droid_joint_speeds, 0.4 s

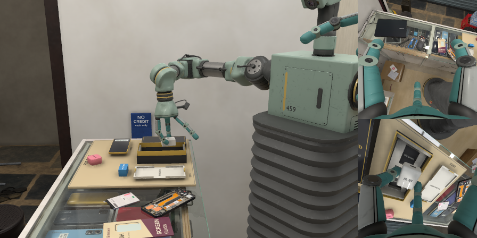R joints 31 87 -31 126 -121 107 130, 321 -406 96, -1 12 -99, 59 80 9, 98, tips 0 -47 148, 98 56 127, -9 6 148. L joints 112 65 -57 110 -116 109 -65, 474 296 472, 68 -34 -65, -4 -90 43, 142, tips 0 82 147, 71 -41 147, -71 -41 147. Torso joints 417. Base. Camera 1065 596 552, -59 -75 -29, -78 62 0

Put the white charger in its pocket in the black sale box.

[-0.07, 0.13, -0.04, 0.09, 0.13, -0.23, 0.21, 0.42, 0.000, 0.000, 0.000, 0.000, 0.000, 0.000, 0.000, 0.000, 0.000, 0.00, 0.00, 0.00, 0.00, 0.00, 0.00, 0.00, 0.00, 0.000, 0.000, 0.000, 0.000, 0.000, 0.000, 0.000, 0.000, 0.000, 0.000, 0.000, 0.000, 0.000]
